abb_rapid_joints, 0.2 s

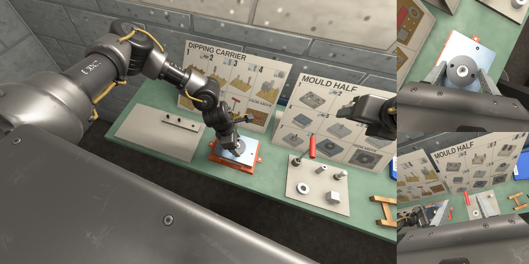R joints 121 29 -116 136 -71 -22 11, 510 -200 364, 57 3 -82, 6 -100 0, 60. L joints 77 20 -117 96 -31 -16 -94, 496 38 65, 15 -43 -89, -95 -32 0, 75. Torso joints 910. Base. Head 25 58. Camera 113 29 730, 48 22 -85, 42 -91 0
T_ROB_R: MoveAbsJ [121.3,28.8,-115.6,135.8,-70.5,-22.0,11.1], vmax, fine, tool0;
T_ROB_R: g_MoveTo 59.8;
T_ROB_L: MoveAbsJ [76.9,19.7,-117.4,95.9,-31.0,-15.6,-94.0], vmax, fine, tool0;
T_ROB_L: g_MoveTo 74.8;
Set_torso [909.5];
Set_base [0.0,0.0,0.0];
Set_head [24.8,58.3];

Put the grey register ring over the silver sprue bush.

T_ROB_L: MoveAbsJ [76.8,19.7,-117.4,96.0,-31.0,-15.7,-94.0], vmax, fine, tool0;
T_ROB_L: g_MoveTo 91.8;
Set_base [0.1,0.0,0.0];
Set_head [24.6,58.3];
